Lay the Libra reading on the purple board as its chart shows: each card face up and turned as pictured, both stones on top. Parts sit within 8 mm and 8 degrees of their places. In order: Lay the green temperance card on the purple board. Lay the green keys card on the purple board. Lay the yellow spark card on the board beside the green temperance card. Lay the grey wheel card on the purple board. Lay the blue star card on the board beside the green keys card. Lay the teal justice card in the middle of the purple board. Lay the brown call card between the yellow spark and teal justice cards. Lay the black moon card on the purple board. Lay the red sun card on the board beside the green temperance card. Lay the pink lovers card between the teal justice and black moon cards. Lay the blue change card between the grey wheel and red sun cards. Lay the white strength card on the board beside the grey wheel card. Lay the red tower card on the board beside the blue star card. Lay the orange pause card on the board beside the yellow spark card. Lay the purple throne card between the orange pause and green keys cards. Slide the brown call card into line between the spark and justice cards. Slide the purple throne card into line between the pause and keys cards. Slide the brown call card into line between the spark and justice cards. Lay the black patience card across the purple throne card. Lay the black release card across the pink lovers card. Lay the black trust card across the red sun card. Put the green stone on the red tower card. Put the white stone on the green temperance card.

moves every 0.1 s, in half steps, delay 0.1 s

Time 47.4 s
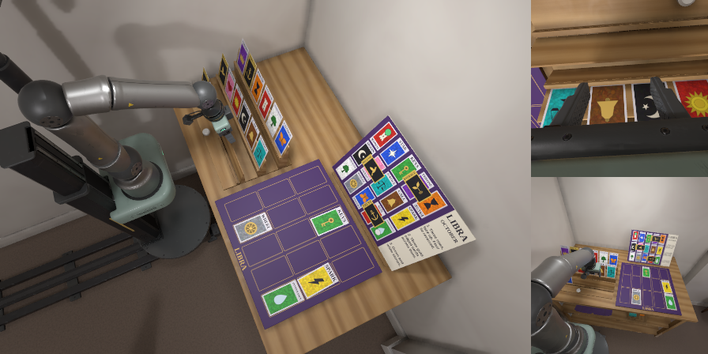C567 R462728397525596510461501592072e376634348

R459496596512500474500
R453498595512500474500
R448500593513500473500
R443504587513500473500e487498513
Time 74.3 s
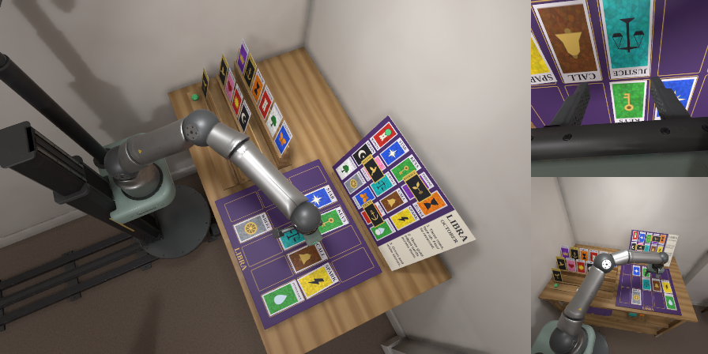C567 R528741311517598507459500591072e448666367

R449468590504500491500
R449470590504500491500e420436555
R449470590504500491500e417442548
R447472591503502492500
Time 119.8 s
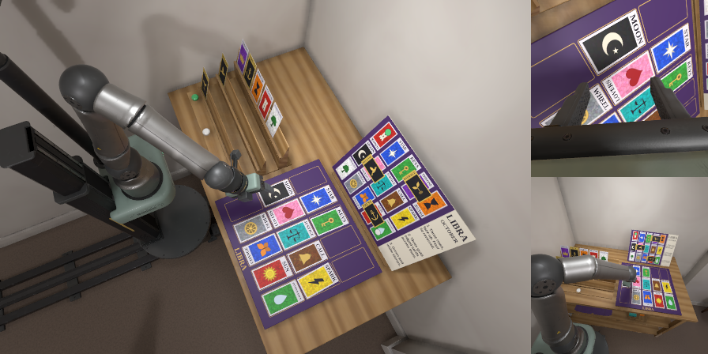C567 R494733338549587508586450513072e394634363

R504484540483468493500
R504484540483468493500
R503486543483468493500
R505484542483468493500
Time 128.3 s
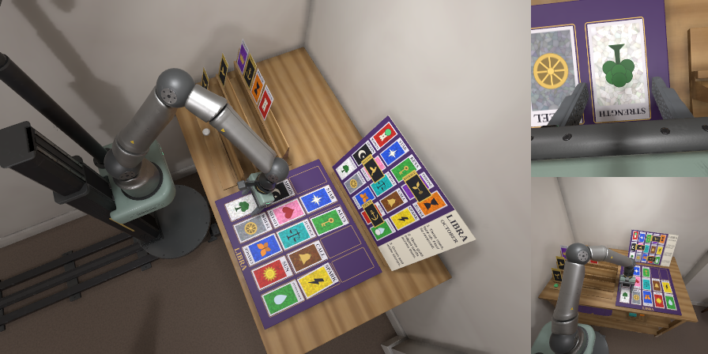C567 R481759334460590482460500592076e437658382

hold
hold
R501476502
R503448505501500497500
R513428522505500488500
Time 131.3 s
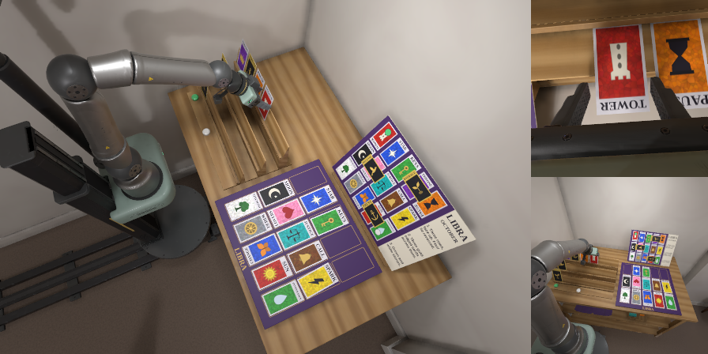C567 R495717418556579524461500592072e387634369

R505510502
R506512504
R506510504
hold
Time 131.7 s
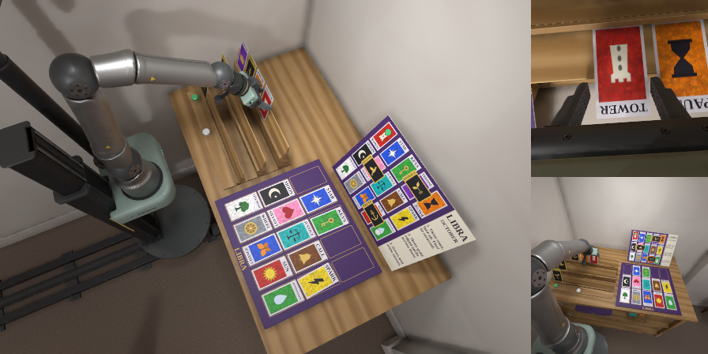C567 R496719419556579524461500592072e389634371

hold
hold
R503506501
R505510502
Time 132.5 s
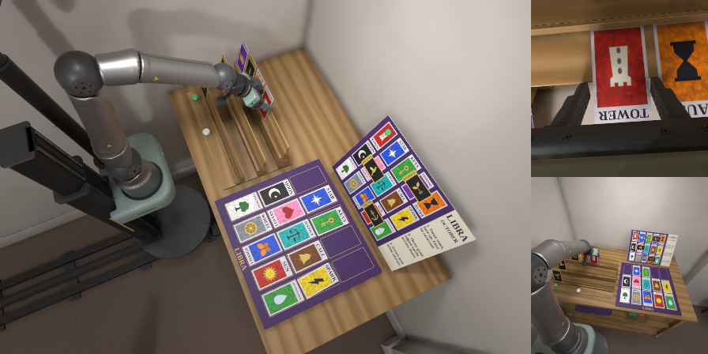C567 R497721419556579524461500592072e390634373

hold
hold
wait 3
R500478500
R499454498
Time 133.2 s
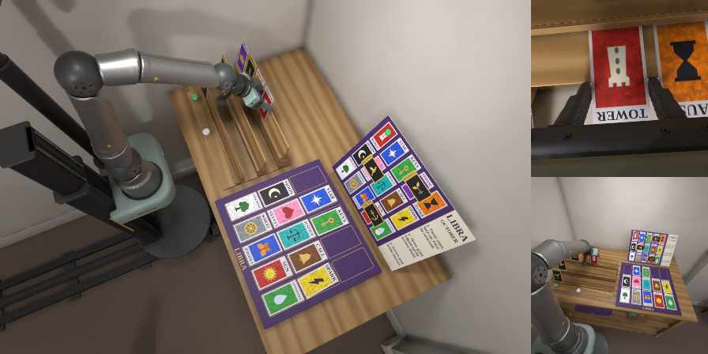C567 R497720419556580524461500592067e389634372

R496440488503502501500
R497442477505506502500
R507448465511516504500
R519460457514526506500
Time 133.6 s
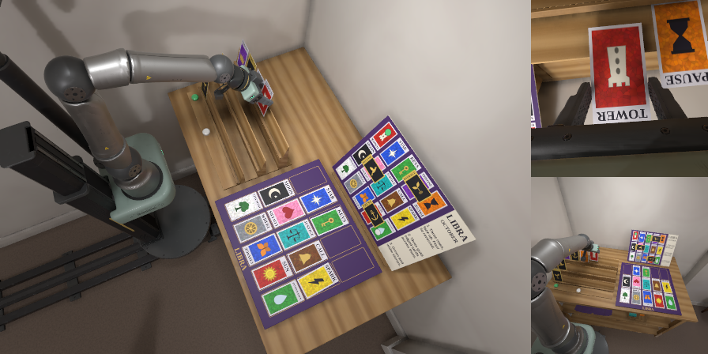C567 R497708415556579524465497594067e385633366

R523472457517532507500
R523482462517532507500
R522484464517532507500
R522488464518532509500
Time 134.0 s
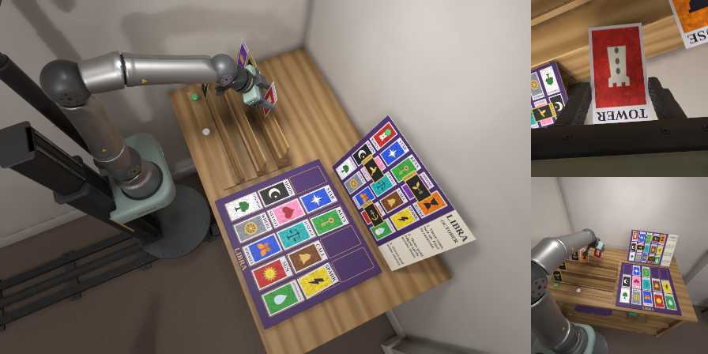C567 R502702406557579521488483598067e386633365

R522490464518532509500
R522492464517532507500
R523492466519532506500
R523494466519532506500
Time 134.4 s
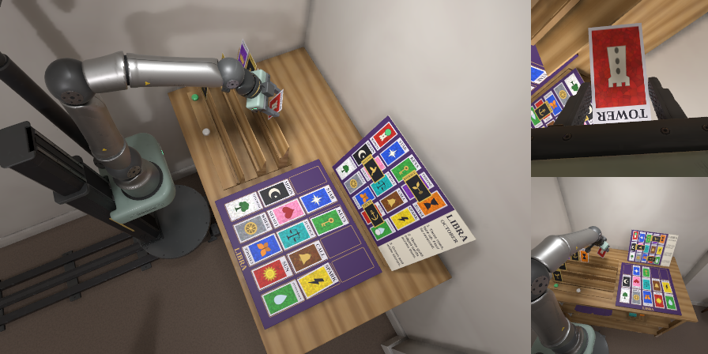C567 R507699399557580518514469594067e388634367

R524496463517532507500
R522498464517532507500
R525502465517532507500e519506520
R524504463520532508500e521506523
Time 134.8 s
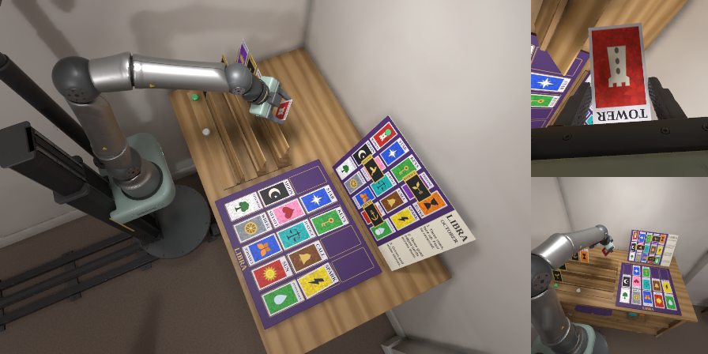C567 R512699391556581515539458582067e392635370

R523504466520532508500
R522506464517532507500
R524510468517530507500
R523514466517532507500
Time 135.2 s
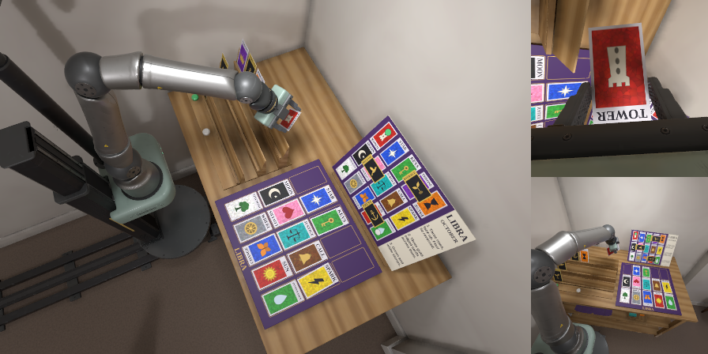C567 R518700383554583513560451564067e398636374

R522516467519532506500
R521518470519532506500
R520520468518532509500
R519524471518530509500
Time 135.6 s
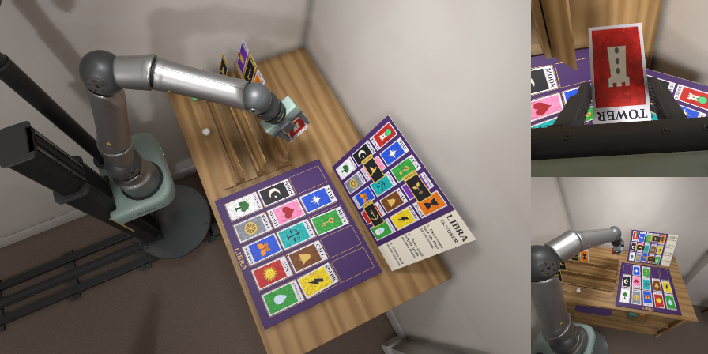C567 R523704376552584511576448539067e404638377

R517526471517532507500
R516528474519532506500
R515530477519532506500
R514532475517532507500
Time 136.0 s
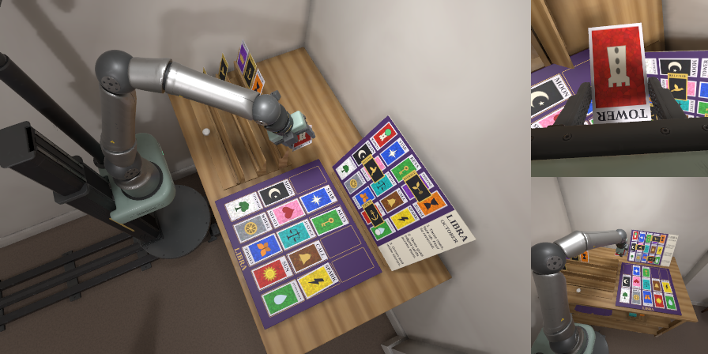C567 R527710370550586511585449512067e411641380

R512534479517532507500
R512536479518532509500
R511536481520532508500
R510538484519532506500
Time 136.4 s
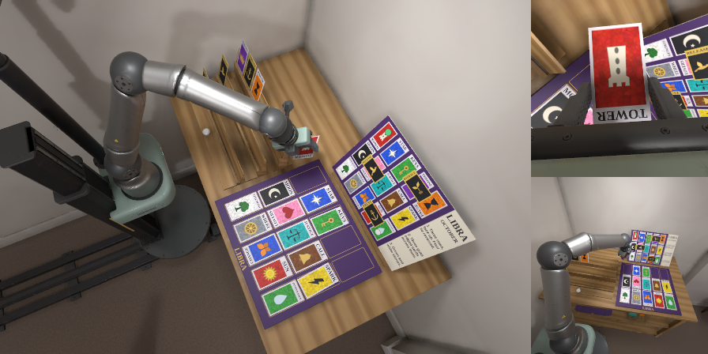C567 R529717365547588511588455483067e418645381

R506538486517532507500
R506540486518532509500
R506540486520532508500
R505540488517530507500
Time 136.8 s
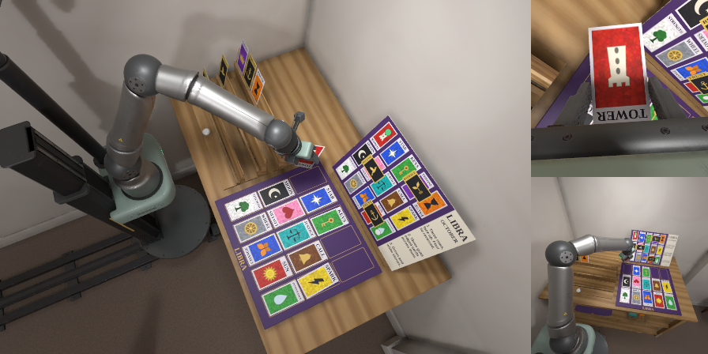C567 R531726361545589512582465456067e424648383

R504540489517530507500
R504540489519532506500
R503540492519532506500
R504542494518532509500
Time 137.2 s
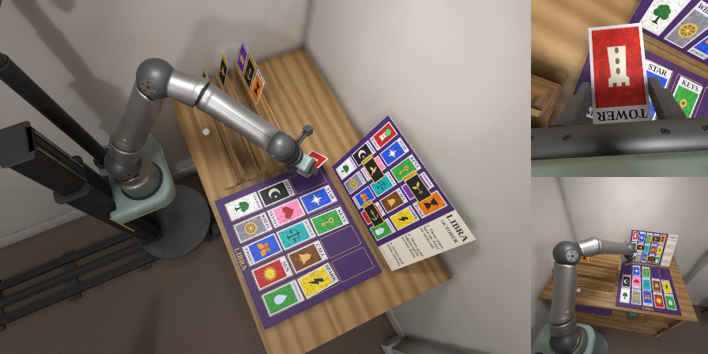C567 R532735359543589514570477433067e429652383

R502542495518532509500
R502542495517532507500
R499544494517530507500
R502548495517528507500
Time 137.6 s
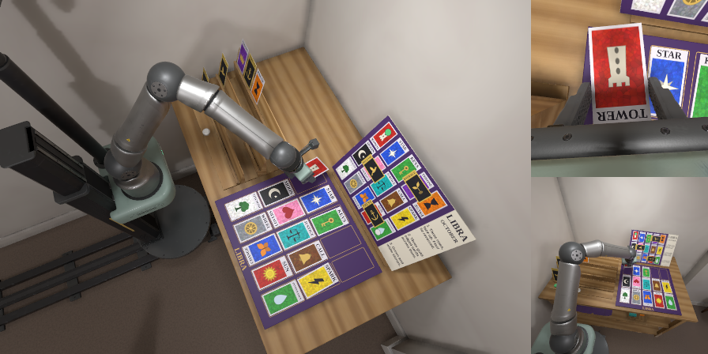C567 R532745358541590516552491415067e434656384

R501548497512520505500e523522506
R499542498505512502500
R499524498503506501500
R499506498
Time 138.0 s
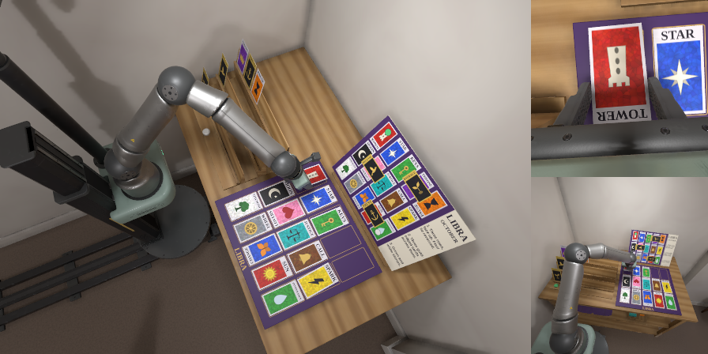C567 R533754357540590517541499409067e438660385

hold
hold
R501510502
R501520502
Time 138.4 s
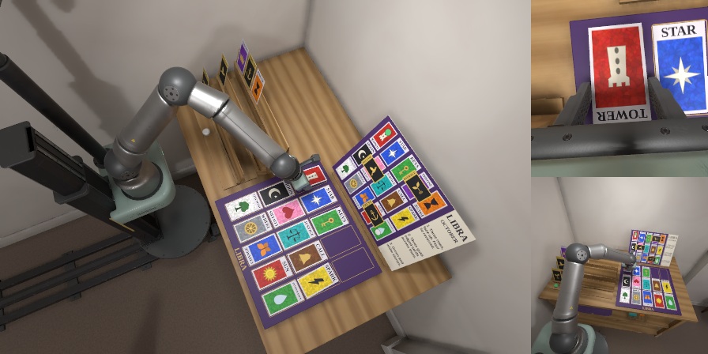C567 R533755357540590518540500408067e439660385

R499522498
R496516497
hold
R498502501500500500509
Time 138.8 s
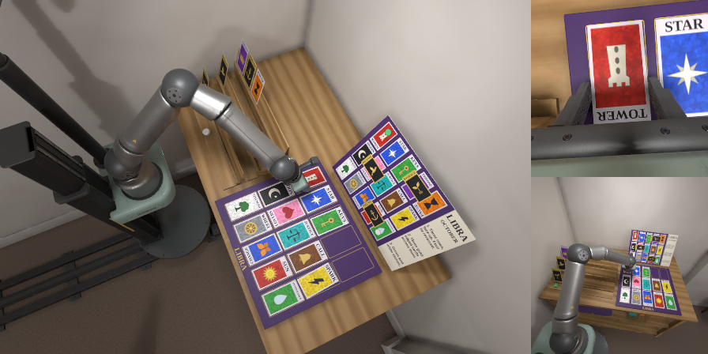C567 R532759357540590518540500408067e440661384

hold
hold
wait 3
R500472500500498500500
R499444498497494499500
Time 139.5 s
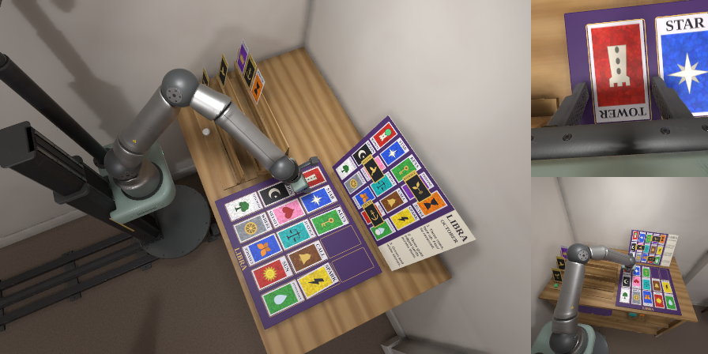C567 R532759357540590518540500409076e439660384

R493432495494484496500
R490432494491474496496
R488438495488470495500
R484450499486466494500
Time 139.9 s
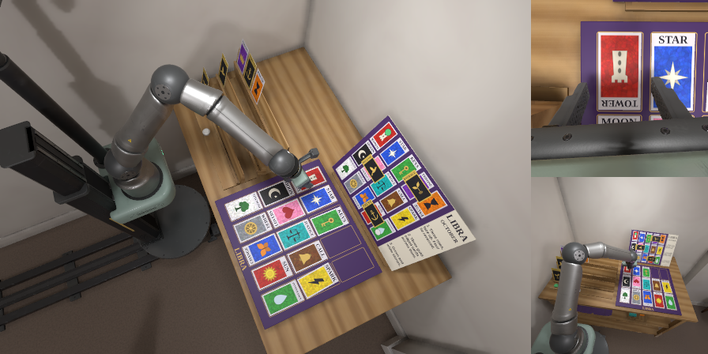C567 R530743356540590519553494416072e432654382

R481460503486466494500
R479462506487466495500
R476464510487466495500
R473466513486466494500
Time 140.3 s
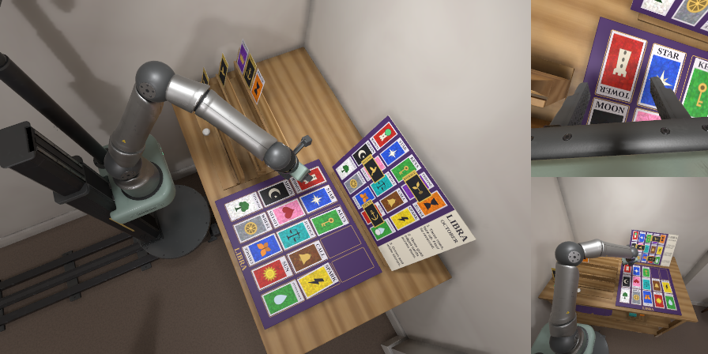C567 R526734357539590519573483434072e425648380

R470470517486466494500
R470474521487466495500
R471476523487466495500
R472478525487466495500
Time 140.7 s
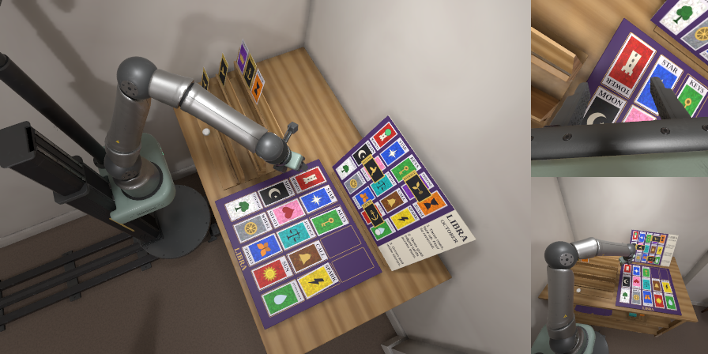C567 R519728361538590520586473458072e416643378

R470480529487466495500e463484498
R470482530486466494500
R471484532486466494500
R471486532487466495500
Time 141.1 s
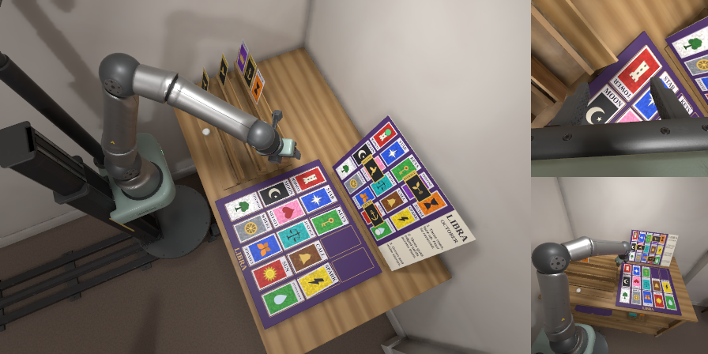C567 R513723367537591519593465485072e407639376

R474488533487466495500
R474488533486466494500
R475488535486466494500
R474488538487466495500
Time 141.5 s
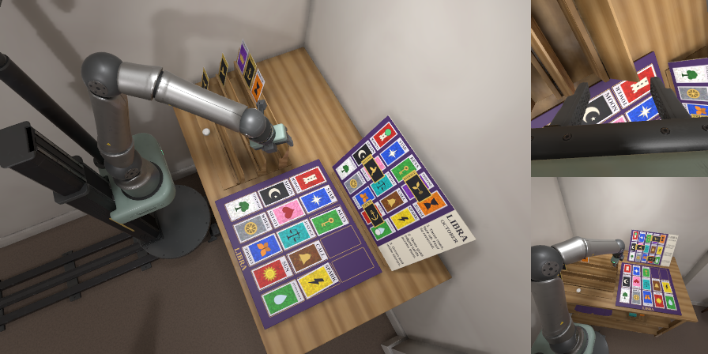C567 R508721374536591519592461510072e402637374

R477490538487466495500
R478490538487466495500
R478492538487466495500
R479492539487466493500
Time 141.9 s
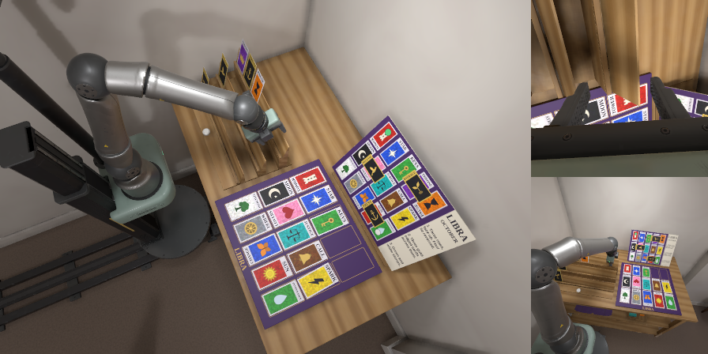C567 R502718383535592519582460541072e395635371

R479492539487466493500
R479492539487466495500
R480492541487466495500
R482492540486466494500
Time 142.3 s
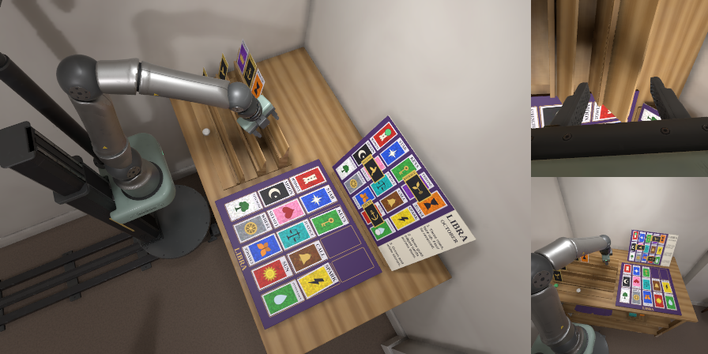C567 R497716392534592519566462565072e391634369

R482492540486466494500
R483492542487466495500
R485494541487466495500
R486494543486466494500
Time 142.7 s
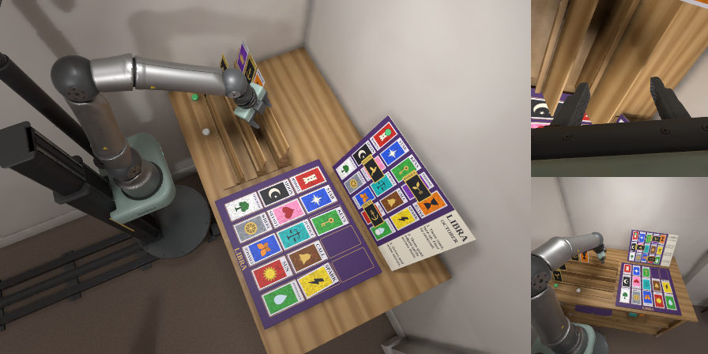C567 R493715401533593518544468584072e389634369

R487492542486466494500
R487492542487466495500
R487494542488466495500
R487496542487466493500
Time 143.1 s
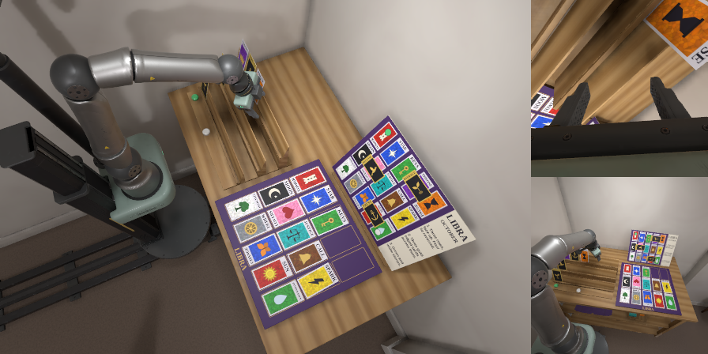C567 R490713410533593517519476595072e389634370

R488494544486466494500
R490494543486466494500
R493494544487466495500
R493494544487466495500
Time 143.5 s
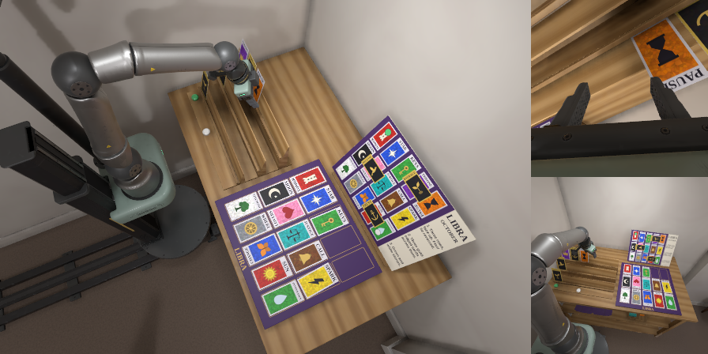C567 R488712420534593516492486599072e389634373

R494496546486466494500
R494496546487468493500
R498500550491474496500
R503506550494482496500
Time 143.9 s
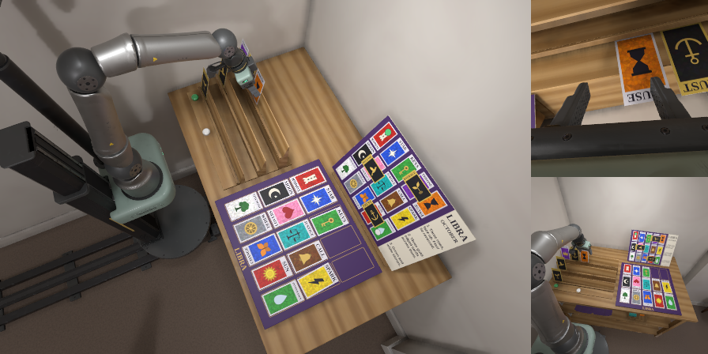C567 R486711429534593515469496595072e390635376

R506518535
R507524514498498501500
R506516504
hold
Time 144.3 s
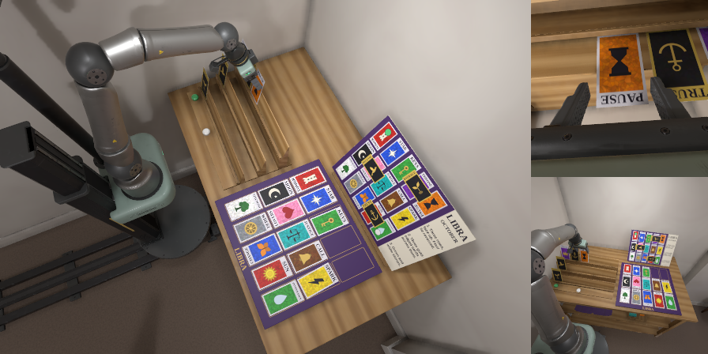C567 R488715437533593514461500592072e394637382

hold
hold
R502508499
R504514500
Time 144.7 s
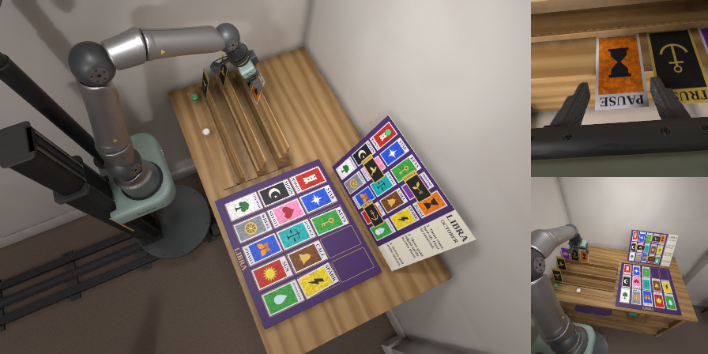C567 R488715437533593514461500592072e394637382

R505516502
R504514500
R503508501
hold
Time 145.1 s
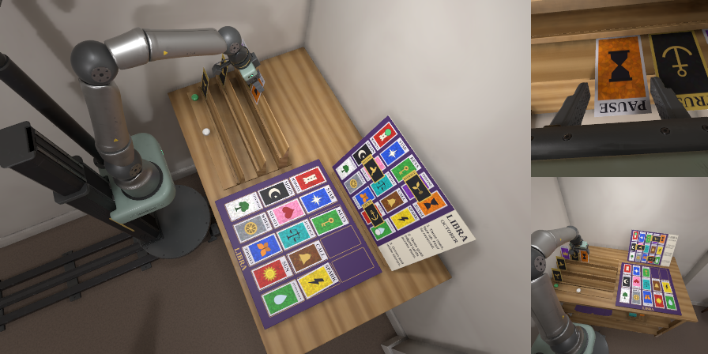C567 R489718437533593514461500592072e395637384

R500500500
hold
hold
R503508501
R505514502
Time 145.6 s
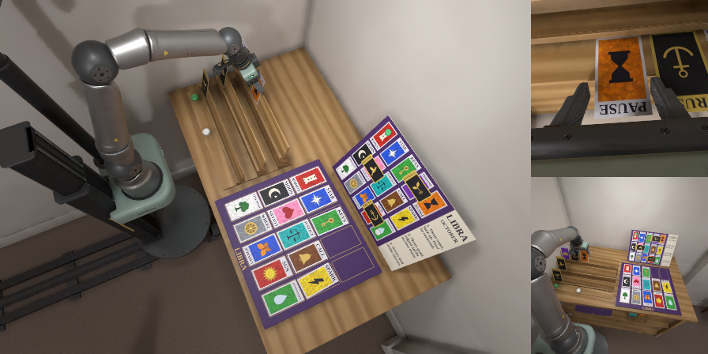C567 R489719437533593514461500592072e395638384

R505512502
hold
hold
R498500501500500500493
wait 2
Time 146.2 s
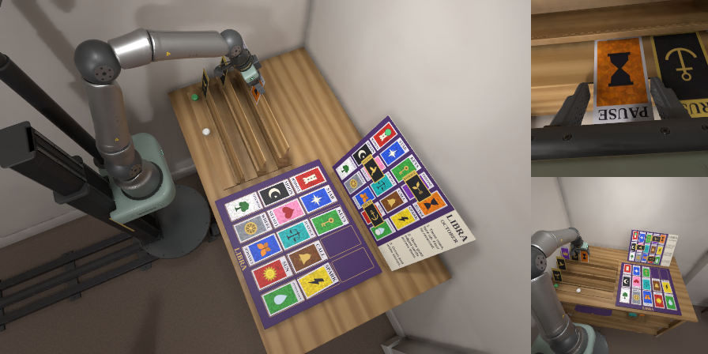C567 R489720437533593514461500592072e396638385

hold
hold
hold
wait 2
R500478500
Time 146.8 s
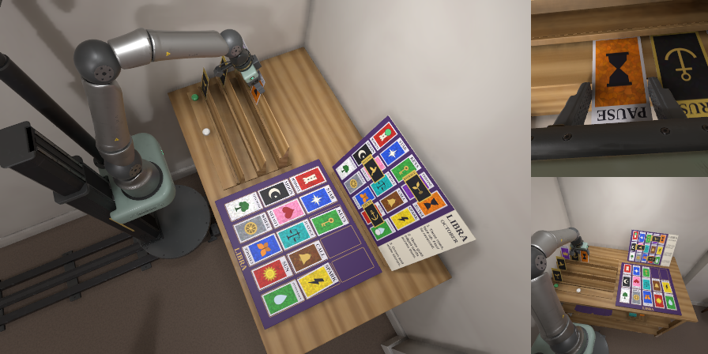C567 R489720437533593514461500592067e396638385

R499454498
R494444487502500499500
R492444475503504501500
R502450450508512503500
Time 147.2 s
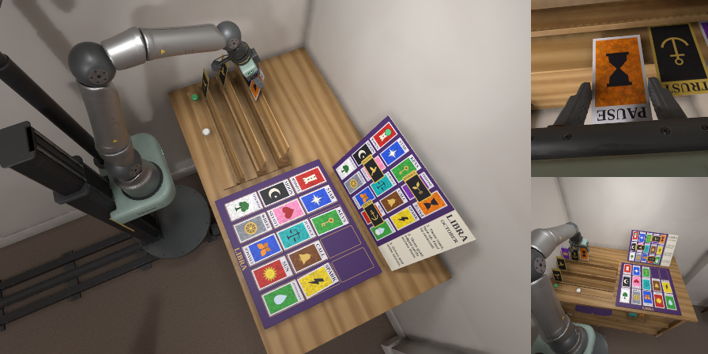C567 R488709434533593515463499593067e393636380

R514458430513520505500
R523468424517526507500
R526478431518528509500
R529484432521530510500
